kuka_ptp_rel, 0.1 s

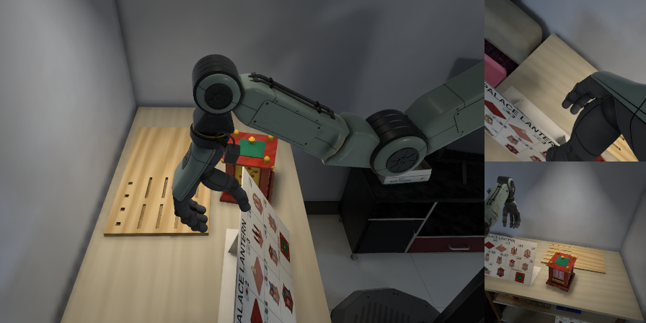R joints -31 47 72 2 -111 3, 610 350 343, -45 -20 -87, 76 43 -49, 74, tips 20 10 148, 28 103 150, 5 103 150, -16 104 146. Torso joints 789. Base. Camera 420 727 846, 28 -70 -66, -92 -40 3

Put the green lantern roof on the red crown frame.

PTP_REL {A1 -0.21, A2 0.09, A3 -0.82, A4 -0.03, A5 0.76, A6 0.17}
GRIP(93.1)
SET_thumb({thumb_x 0.0, thumb_y -3.4, thumb_z 0.0})
SET_index({index_x 0.0, index_y 2.6, index_z 0.0})
SET_middle({middle_x 0.0, middle_y 3.8, middle_z 0.0})
SET_ring({ring_x 0.0, ring_y 3.6, ring_z 0.0})
